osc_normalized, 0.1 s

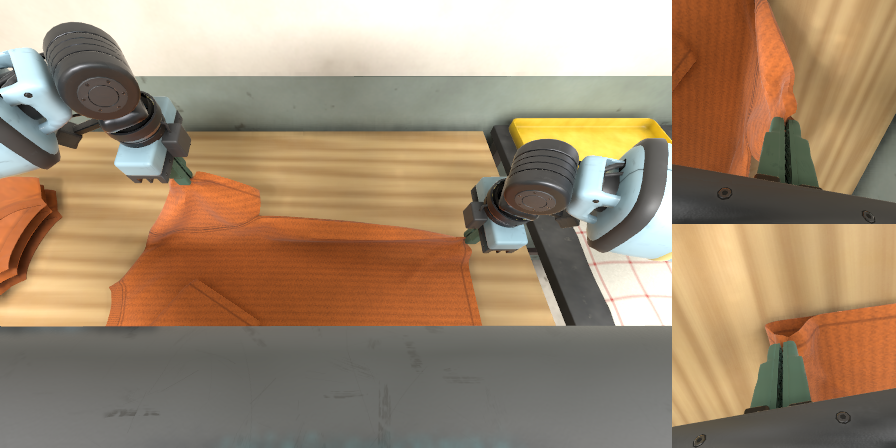R 437 -251 74, 18 0 -98, -98 -1 -18, 2. L 492 254 178, 19 1 -98, 98 0 19, 2. Base. Head 0 57. Camera 144 0 571, 54 0 -84, 0 -100 0

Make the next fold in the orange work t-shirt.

[-0.030, 0.000, 0.009, 0.000, -0.018, -0.001, 1.00, -0.089, 0.000, 0.022, 0.000, -0.022, 0.000, 1.00, 0.000, 0.000, 0.000, 0.000, 0.000]
